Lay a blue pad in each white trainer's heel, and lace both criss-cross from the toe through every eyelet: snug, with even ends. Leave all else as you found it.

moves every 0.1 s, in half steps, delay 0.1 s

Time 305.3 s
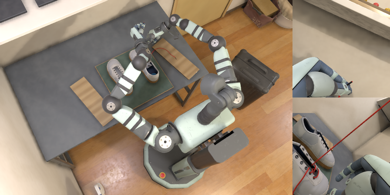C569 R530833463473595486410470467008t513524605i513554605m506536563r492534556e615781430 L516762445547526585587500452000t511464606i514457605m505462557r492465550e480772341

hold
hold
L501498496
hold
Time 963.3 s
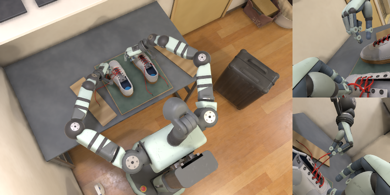C569 R497830430471595488408469476008t513524605i513554605m505537562r492534556e592781406 L471835414536592517494520402000t512464606i514457606m505463556r492465550e439784314

hold
hold
hold
hold
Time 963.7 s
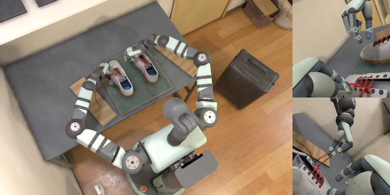C569 R497830430471595488408469476008t513524605i513554605m505537562r492534556e592781406 L471835414536592517494520402000t512464606i514457606m505463556r492465550e439784314

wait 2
L504500498
L507500498
L508500499
L507500501
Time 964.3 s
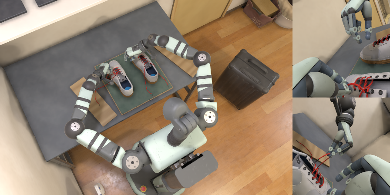C569 R497830430471595489408469476008t513524605i513554605m505537562r492534556e592781406 L472835414536592517494520402000t512464606i514457606m505463556r492465550e439784314

L506500499
hold
L503502497
L503502500
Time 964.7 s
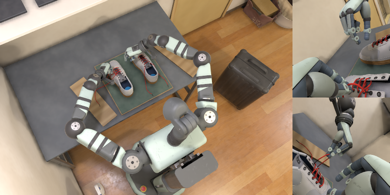C569 R497830430471595488408469476008t513524605i513554605m505537562r492534556e592781406 L473835415536592517494520402000t512464606i514457606m505463556r492465550e439784314

L504504498
L506506499
L506508499
L506506499
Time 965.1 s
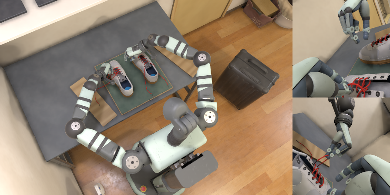C569 R497830430471595488408469476008t513524605i513554605m505537562r492534556e592781406 L473836415536592517494520402000t512464606i514457606m505463556r492465550e439784314

hold
L503500497
hold
hold
hold
